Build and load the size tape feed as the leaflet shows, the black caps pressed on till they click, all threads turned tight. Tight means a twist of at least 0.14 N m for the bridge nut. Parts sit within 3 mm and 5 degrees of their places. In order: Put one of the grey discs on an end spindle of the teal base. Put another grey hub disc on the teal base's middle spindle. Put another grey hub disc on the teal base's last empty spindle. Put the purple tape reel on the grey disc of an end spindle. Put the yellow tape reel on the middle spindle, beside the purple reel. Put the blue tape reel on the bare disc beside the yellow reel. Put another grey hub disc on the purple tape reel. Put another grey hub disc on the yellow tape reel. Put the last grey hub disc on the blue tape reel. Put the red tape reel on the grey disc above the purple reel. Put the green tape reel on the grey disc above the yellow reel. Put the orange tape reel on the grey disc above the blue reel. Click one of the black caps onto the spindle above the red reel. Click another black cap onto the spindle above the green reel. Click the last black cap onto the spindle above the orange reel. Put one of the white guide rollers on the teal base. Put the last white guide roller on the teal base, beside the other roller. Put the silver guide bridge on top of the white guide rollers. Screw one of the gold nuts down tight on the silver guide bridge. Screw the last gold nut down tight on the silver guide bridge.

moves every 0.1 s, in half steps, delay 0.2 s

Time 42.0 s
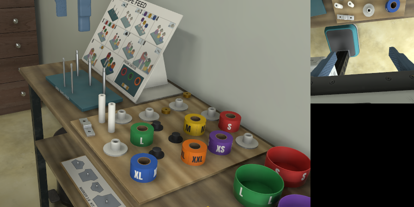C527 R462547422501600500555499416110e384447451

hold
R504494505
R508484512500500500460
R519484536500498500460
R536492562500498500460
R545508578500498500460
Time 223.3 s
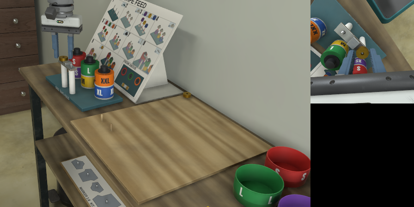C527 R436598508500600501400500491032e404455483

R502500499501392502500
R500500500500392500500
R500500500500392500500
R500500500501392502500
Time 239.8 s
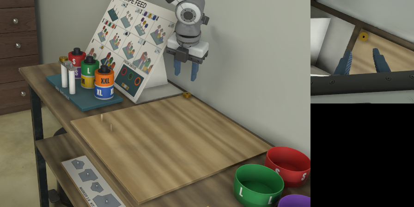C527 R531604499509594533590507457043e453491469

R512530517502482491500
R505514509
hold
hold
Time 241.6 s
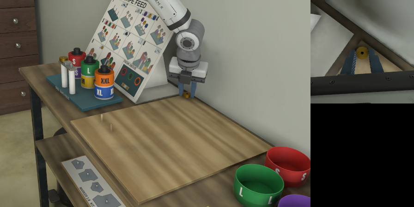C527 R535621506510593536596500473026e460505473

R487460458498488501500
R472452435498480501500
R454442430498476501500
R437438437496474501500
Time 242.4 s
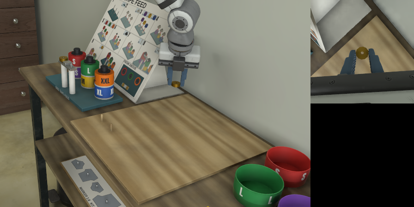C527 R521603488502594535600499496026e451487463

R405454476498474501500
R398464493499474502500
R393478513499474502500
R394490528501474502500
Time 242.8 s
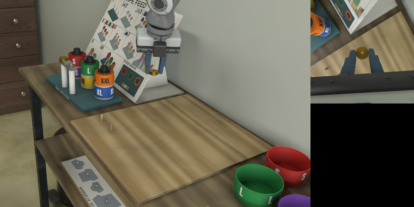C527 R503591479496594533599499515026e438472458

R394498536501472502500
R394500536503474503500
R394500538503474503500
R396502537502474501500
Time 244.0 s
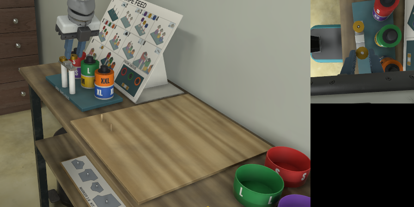C527 R446592496478593530580500560026e414457468

hold
hold
R500506500
R502514499
R501518498
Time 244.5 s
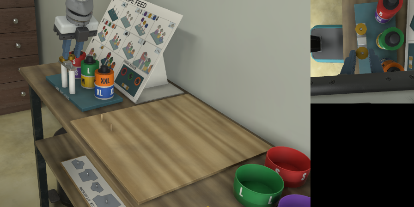C527 R444592497477593529579500562026e414457468

R501520498
R500518500
R500514500
R500508500
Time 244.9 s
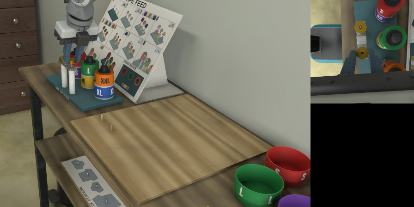C527 R445596497477593529579500562026e418459469

hold
hold
R500506500500500500510
R500506500500500500508
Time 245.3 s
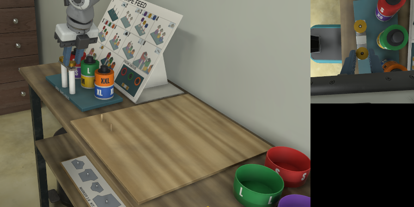C527 R445597497477593530579500561026e419459469

hold
hold
R498498501494500495500
R498498501483500486500
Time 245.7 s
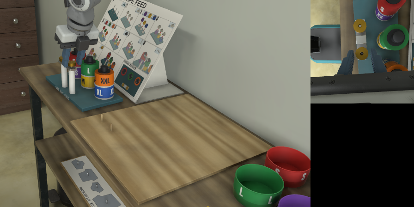C527 R445598497477593530579500561034e420460470

R498498501475500480500
R500498500473500479500
R500498500473500479500
R500498500473500479500
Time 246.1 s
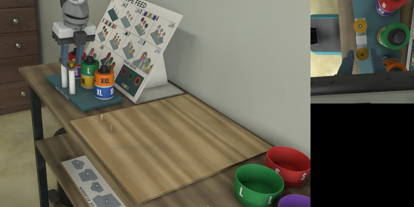C527 R444598497485597519579500561034e415458472

R501498502480476483500
R501498502493434490500
R502500499499406498500
R501500498500398500500
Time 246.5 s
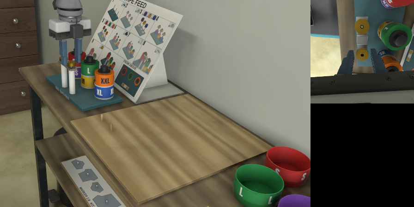C527 R444598497500600500570500572034e409456477

R500500500500420500500
R500500500500462500500
hold
hold
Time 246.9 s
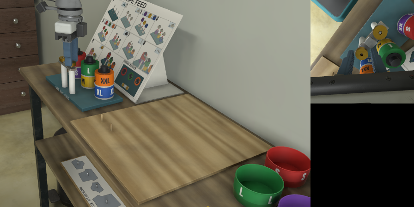C527 R444598497500600500513500599034e408456478

hold
R498500501500500500484
hold
R500498500
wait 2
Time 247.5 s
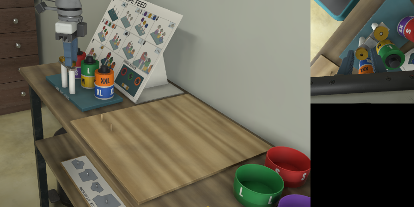C527 R444598497500600500512500599033e408456478

hold
R501500502
R501502502
hold
R501504502
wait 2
R501504502500546500500
R501504502500594500500
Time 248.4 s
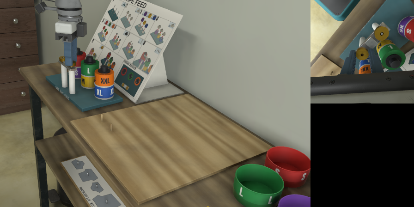C527 R444598497500600499512501599026e409456478

R501504502500610500500
R500504500500612500500
R500504500499612498500
R500504500499612498500
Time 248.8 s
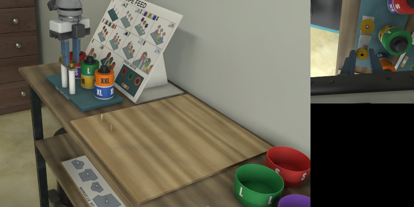C527 R444598497500600500569500572026e409456478

R500504500500614500500
R500502500500614500500
R500502500498612501500
R498502501500612500500
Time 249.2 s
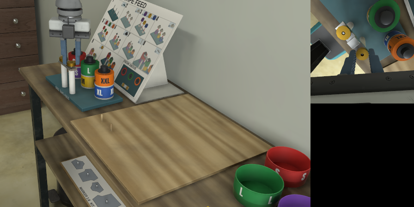C527 R444598497500600500600500496026e409456478

R498502501500612500500
R498502501500612500500
R498502501500612500500
R498502501500612500500
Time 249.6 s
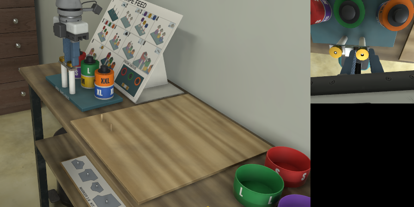C527 R445598497500600500572500431026e409456478

R498502501500612500500
R496502501500612500500
R496502501500614500500
R496502501500614500500
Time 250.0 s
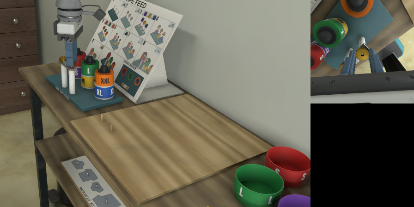C527 R445598497500600500486500401026e409456478

R497502503501612502500
R497502503501612502500
R499502502500612500500
R499502502500612500500
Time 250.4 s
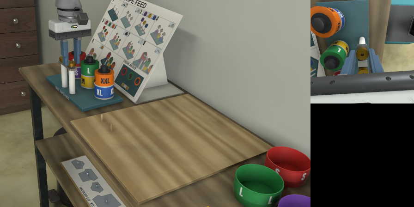C527 R444598497500600500417500444026e409456478

R499502502500612500500
R500502500500612500500
R500502500498612501500
R498502501498604501500
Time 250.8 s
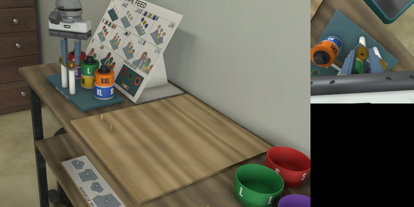C527 R444598497500600500403500524026e409456478

R498502501500566500500
hold
hold
R498500501500500500500
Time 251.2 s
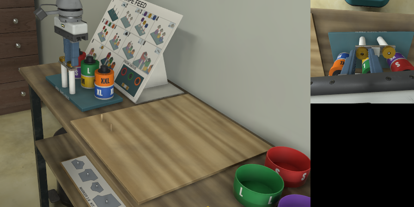C527 R445598497500600500433500574025e409456478

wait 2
R498500501500482500510
R498500501500462500508
R498500501500432500500
R498500501500404500500
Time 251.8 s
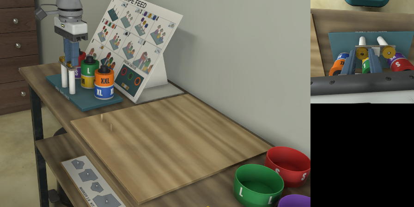C527 R445598497500600500431500572025e409456478

R500498500501394502500
R500498500501392502500
R500500500502392501500
R499500498502392501500
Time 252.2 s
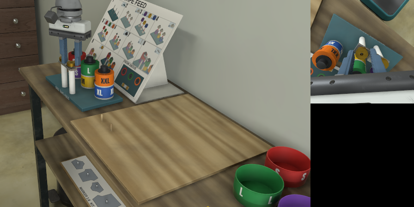C527 R444598497500600500404501527033e409456478

R499500498500392500500
R500500500500392500500
R501500502500392500500
R500500500502392501500
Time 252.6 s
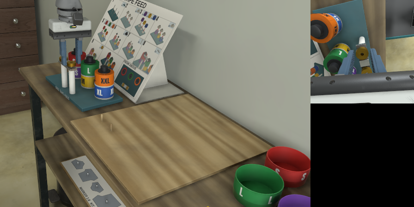C527 R444598497500600500414500449033e409456478

R500500500501392502500
R500500500500392500500
R500500500500392500500
R499500498501392502500
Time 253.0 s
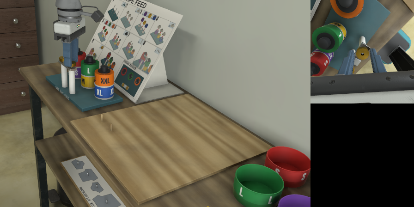C527 R444598497500600500489500401033e409456478

R500500500501392502500
R500500500502392499500
R500498500502392499500
R500498500500392500500
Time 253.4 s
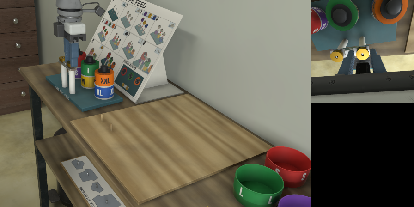C527 R444598497499600500564500424033e409456478

R500500500500392500500
R500500500501392502500
R499500498501392502500
R500500500502392499500
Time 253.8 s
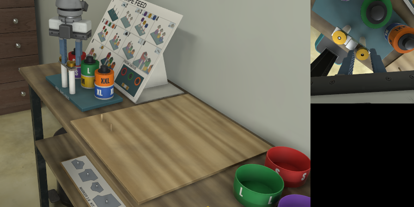C527 R444598497500600500600500495033e409456478

R500500500502392499500
R500500500500392500500
R500500500500392500500
R500500500500392500500
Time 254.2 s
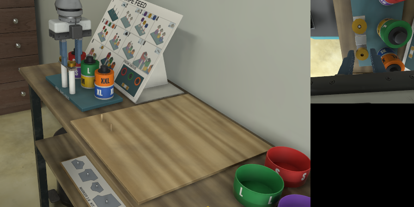C527 R444598497500600500573500569033e409456478

R500498500500392500500
R500498500501408502490
R500500500500484500500
R500500500500566500500
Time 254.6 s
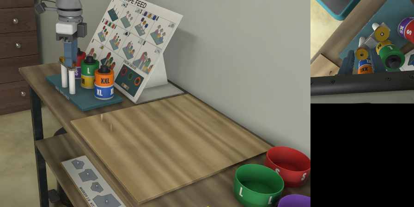C527 R444598497500600499500501600033e409456478

R500500500500604500500
R500500500499610498500
R501500502499610498500
R500500500500610500500
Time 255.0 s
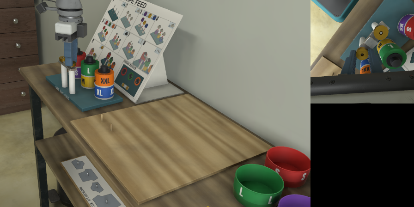C527 R444598497500600500526500597025e409456478

R500500500500612500500
R500500500500612500500
R500500500500612500500
R500500500498610501500
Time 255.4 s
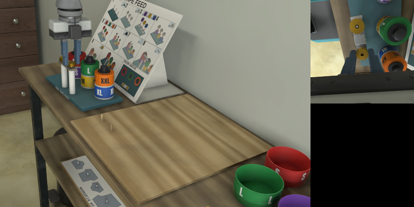C527 R444598497500600500589500545025e409456478

R498500501498610499500
R498500501499612498500
R498498501500612500500
R498498501500610500500
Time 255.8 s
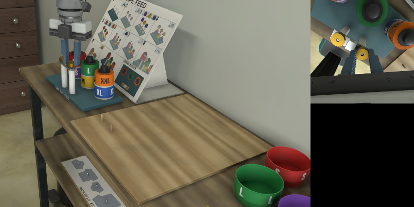C527 R444598497500600500597500475025e409456478

R498498501500610500500
R498498501500612500500
R498498501500612500500
R498498501500610500500
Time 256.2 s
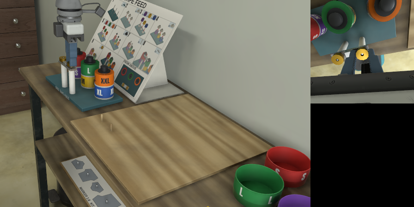C527 R445598497500600500537500407025e409456478

R499498502500610500500
R499498502500612500500
R499498502500612500500
R499498502500610500500
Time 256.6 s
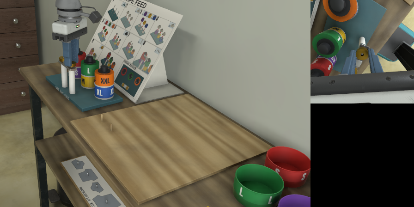C527 R445598497500600500465500406025e409456478

R499498502500610500500
R499498502500610500500
R499498502500612500500
R499498502500612500500
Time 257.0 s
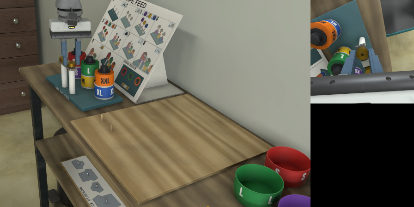C527 R444598497500600500404500473025e409456478

R499498502500610500500
R499498502500602500500
R499498502499566498500
hold
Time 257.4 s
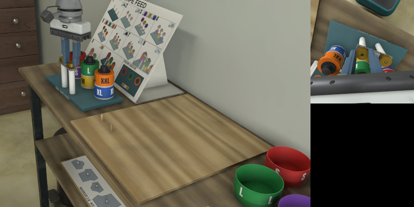C527 R444598497500600500415500553025e409456478

hold
hold
R499498502501482502507
R499498502501462502500
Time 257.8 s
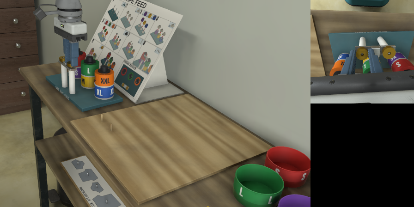C527 R444598497501600500434501575025e409456478

R501498502502432499500
R500498500502406499500
R499498498501394502500
R500500500501392502500
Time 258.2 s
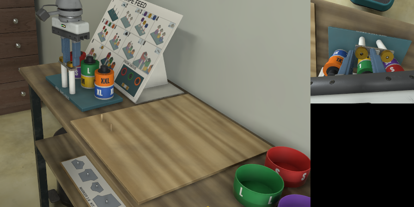C527 R444598497500600500416500554032e409456478

R500500500500392500500
R500500500502392499500
R500500500502392501500
R500500500501392502500
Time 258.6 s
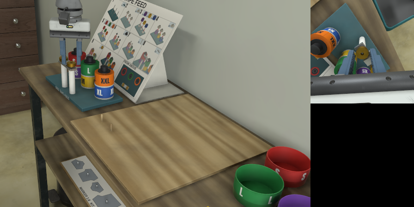C527 R444598497500600500403500477032e409456478

R500500500500392500500
R500500500500392500500
R500500500500392500500
R500500500500392500500
